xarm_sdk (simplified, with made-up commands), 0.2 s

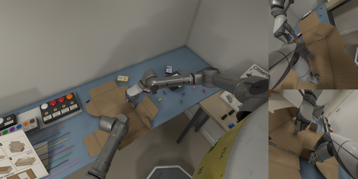R 608 -155 60, 9 6 -99, 42 90 9, 0, tips 19 44 122, 19 58 123, 7 47 74, -11 44 66. L 532 2 18, 0 5 -100, -18 98 5, 43, tips 12 -10 131, 16 -91 132, 6 -47 80, -11 -44 71. Base. Camera 224 261 927, 40 -46 -79, -74 -67 2
right.set_servo_cartesian([608.4, -154.6, 60.1, 174.8, 3.1, 154.6])
right.set_gripper_position(0)
right.move_thumb(18.6, 44.2, 122.0)
right.move_index(19.4, 57.8, 123.4)
right.move_middle(6.8, 46.8, 74.5)
right.move_ring(-10.6, 43.6, 65.8)
left.set_servo_cartesian([532.0, 1.8, 18.1, 176.9, 0.4, -169.8])
left.set_gripper_position(348)
left.move_thumb(12.2, -10.4, 131.4)
left.move_index(16.5, -90.9, 132.4)
left.move_middle(6.5, -47.3, 79.9)
left.move_ring(-11.0, -43.7, 71.4)
base.move(0.0, 0.0, 0.0)

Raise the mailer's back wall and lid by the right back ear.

right.set_servo_cartesian([590.9, -144.2, 64.3, 174.0, 5.1, 152.5])
right.move_thumb(20.7, 62.5, 113.7)
right.move_index(23.5, 40.4, 112.5)
right.move_middle(6.8, 46.8, 71.5)
right.move_ring(-10.6, 44.6, 62.8)
left.set_servo_cartesian([529.6, 5.5, 0.8, 173.7, 0.1, -169.5])
left.set_gripper_position(412)
left.move_thumb(12.3, -10.3, 131.4)
left.move_index(15.5, -106.2, 133.4)
left.move_middle(6.5, -46.5, 80.0)
left.move_ring(-11.0, -43.7, 71.9)
base.move(0.1, 0.0, 0.0)
